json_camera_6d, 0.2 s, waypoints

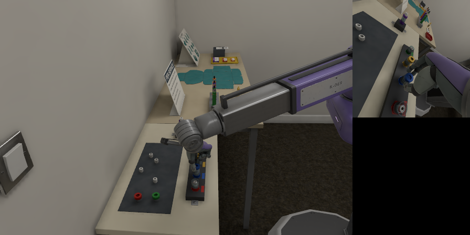R 73 175 975, 6 89 45, 37 -44 82, 27, tips 15 25 122, 25 68 123, 6 67 123, -8 28 65, -17 31 57. Base. Camera 671, -6 -89 -46
{"arm": {"position": [0.073, 0.175, 0.975], "rotation": [-0.926, -0.116, 0.358, 0.371, -0.439, 0.818], "gripper": 0.027, "thumb": [0.015, 0.025, 0.122], "index": [0.025, 0.068, 0.123], "middle": [0.006, 0.067, 0.123], "ring": [-0.008, 0.028, 0.065], "little": [-0.017, 0.031, 0.057]}, "base": [0.000, 0.000, 0.000]}

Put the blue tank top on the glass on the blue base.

{"arm": {"position": [0.074, 0.174, 0.975], "rotation": [-0.991, 0.107, -0.086, -0.125, -0.448, 0.885], "gripper": 0.034, "thumb": [0.015, 0.023, 0.122], "index": [0.024, 0.072, 0.123], "middle": [0.006, 0.072, 0.123], "ring": [-0.008, 0.030, 0.070], "little": [-0.017, 0.032, 0.067]}, "base": [0.000, 0.000, 0.000]}
